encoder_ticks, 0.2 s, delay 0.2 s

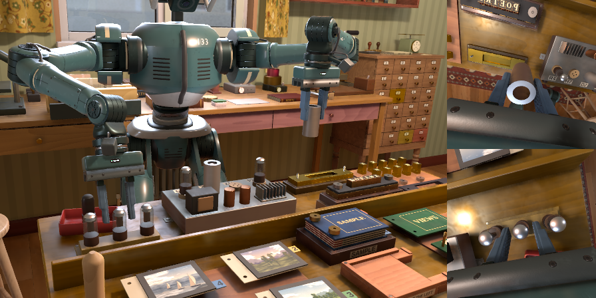R joints 90 37 -102 77 -98 61 -148, 619 -218 767, 34 6 -94, 18 -98 0, 39. L joints 100 56 -85 101 98 -101 57, 454 272 920, 0 0 -100, 17 -99 1, 39. Torso joints 253. Camera 1402 -241 1142, -92 27 -29, 27 96 4
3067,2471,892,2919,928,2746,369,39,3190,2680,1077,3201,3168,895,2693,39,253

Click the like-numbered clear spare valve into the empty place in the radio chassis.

3053,2462,890,2901,924,2731,364,39,3190,2680,1077,3201,3168,895,2694,31,253
